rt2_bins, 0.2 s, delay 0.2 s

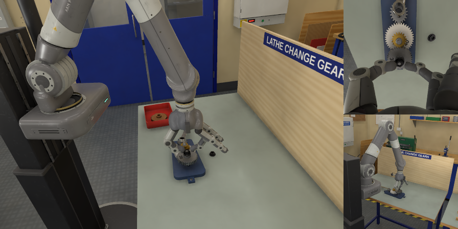R 475 -5 83, 0 -1 -100, 98 18 0, 19, tips 0 -23 158, 30 124 157, 0 20 160, -30 125 157. Base. Camera 544 -642 619, -15 85 -51, 99 12 -9

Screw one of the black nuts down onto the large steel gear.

0 128 129 128 128 128 219 223 128 128 128 128 128 128 128 128 128 128 128 128 128 128 128
